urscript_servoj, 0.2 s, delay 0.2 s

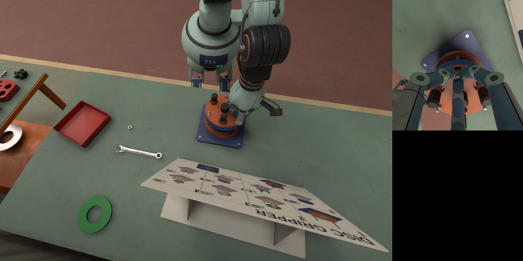R joints -5 23 92 -1 55 83, 501 47 123, 0 0 -100, 23 -97 0, 9, tips 0 -12 147, 12 6 147, -10 7 146. Torso joints 224. Base. Camera 817 -82 614, -48 -1 -88, 1 100 -2
servoj([-0.0934, 0.3995, 1.6117, -0.0218, 0.9603, 1.4454])
rq_move(239)
set_thumb([0.000, -0.012, 0.147])
set_index([0.012, 0.006, 0.147])
set_middle([-0.010, 0.007, 0.146])
set_torso([0.224])
set_base([0.000, 0.000, 0.0000])

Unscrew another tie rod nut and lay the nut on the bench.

servoj([-0.0938, 0.3985, 1.6130, -0.0228, 0.9575, 0.5983])
rq_move(255)
set_thumb([0.000, -0.005, 0.143])
set_index([0.003, 0.002, 0.142])
set_middle([-0.003, 0.002, 0.142])
